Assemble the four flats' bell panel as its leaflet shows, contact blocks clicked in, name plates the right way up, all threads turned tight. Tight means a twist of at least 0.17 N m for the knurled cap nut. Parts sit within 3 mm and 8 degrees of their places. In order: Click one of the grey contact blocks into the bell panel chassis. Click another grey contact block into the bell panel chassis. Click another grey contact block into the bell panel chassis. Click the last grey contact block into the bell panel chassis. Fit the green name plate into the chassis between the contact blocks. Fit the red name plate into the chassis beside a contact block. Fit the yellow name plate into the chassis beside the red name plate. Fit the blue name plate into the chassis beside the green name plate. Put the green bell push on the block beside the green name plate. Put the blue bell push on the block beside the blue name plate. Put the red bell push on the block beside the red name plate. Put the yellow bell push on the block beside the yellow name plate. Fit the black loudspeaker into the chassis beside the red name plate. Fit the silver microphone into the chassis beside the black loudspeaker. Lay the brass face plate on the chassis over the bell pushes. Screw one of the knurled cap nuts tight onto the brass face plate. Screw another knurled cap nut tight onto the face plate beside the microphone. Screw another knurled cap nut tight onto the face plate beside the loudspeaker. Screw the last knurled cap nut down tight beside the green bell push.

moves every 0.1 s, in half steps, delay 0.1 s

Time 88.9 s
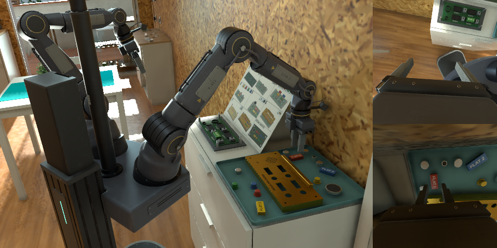C525 R593657517500600500527500404033e533553495 L446595598529595510532500405110e366537545

hold
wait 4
R500510502
R504524502
R504538502
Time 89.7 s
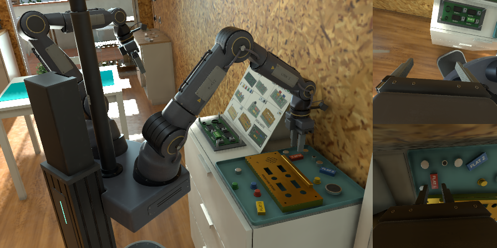C525 R593657517500600500527500404033e533553496 L446595598529595510532500405110e366537545

R504542500
R502536500
R500522500
R498508498
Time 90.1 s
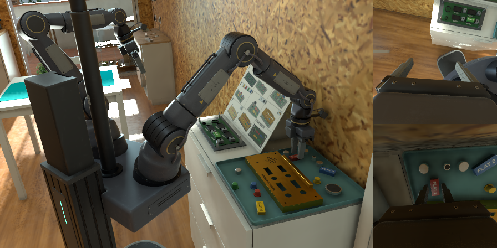C525 R594666517500600500527500404033e537557498 L446595598529595510532500405110e366537545

R498502498
R498500498500498500500
R498498500500498500467
hold
